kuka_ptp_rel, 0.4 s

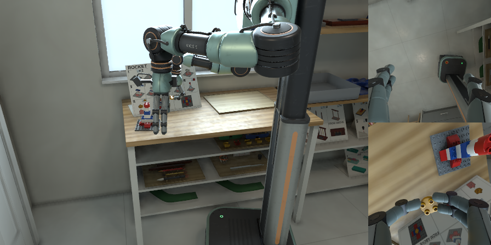R joints -3 9 105 3 -92 9, 441 -298 130, 17 -9 -98, 98 -12 18, 22, tips 0 -23 130, 12 12 130, -12 20 131. L joints -8 79 126 77 -90 125, 367 396 336, 0 0 -100, 0 -100 0, 126, tips 0 75 145, 12 -74 147, -12 -74 147. Torso joints 853. Base. Camera 228 1218 717, 9 -90 -43, -100 -9 -1

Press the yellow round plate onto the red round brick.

R: PTP_REL {A1 18.05, A2 -8.31, A3 -18.36, A4 -3.88, A5 -6.66, A6 4.88}
R: GRIP(7.6)
L: PTP_REL {A1 -0.33, A2 0.65, A3 0.16, A4 0.31, A5 0.61, A6 0.25}
